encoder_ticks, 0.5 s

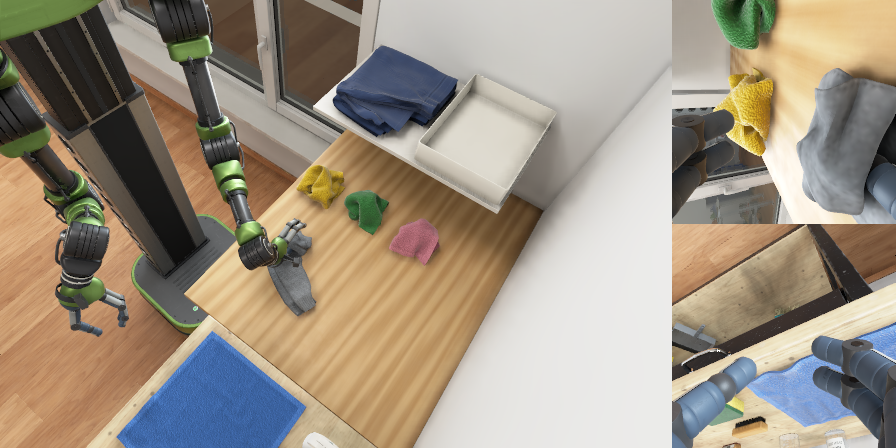R joints 13 -13 144 -43 -107 -95, 376 -362 231, 40 -11 -91, 33 94 4, 37, tips 0 -27 146, 12 27 146, -12 27 146. L joints -28 13 75 -23 -103 122, 473 182 56, -10 91 -39, 5 -39 -92, 70, tips 0 46 144, 12 -41 146, -12 -41 146. Torso joints 672. Base. Camera 953 -297 1241, -30 43 -85, 77 64 5
2190,1896,3690,1561,833,964,37,0,-27,146,12,27,146,-12,27,146,1734,2199,2899,1791,881,3435,70,0,46,144,12,-41,146,-12,-41,146,672,0,0,2048

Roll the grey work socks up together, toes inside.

2191,1895,3692,1561,833,963,37,0,-28,145,12,27,146,-12,27,146,1794,2149,3107,1999,864,3388,73,0,47,145,12,-42,147,-12,-41,146,672,0,0,2048
